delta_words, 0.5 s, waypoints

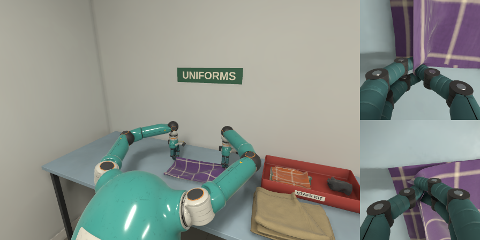R 271 676 1088, 2 100 4, -42 4 -91, 0, tips 0 -4 146, 12 0 146, -12 5 147. L -54 681 1212, 2 100 2, -42 3 -91, 0, tips 0 2 145, 12 -6 147, -12 -3 148. Base. Camera 735, -1 32 95, 100 3 0

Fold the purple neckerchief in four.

R right 9 down 29 away 18 tipaway 0 open 1t500517491i500488494m500486493 L right 9 down 26 away 17 tipnear 1 tipleft 1t500487494i500513494m500512494 B500500500
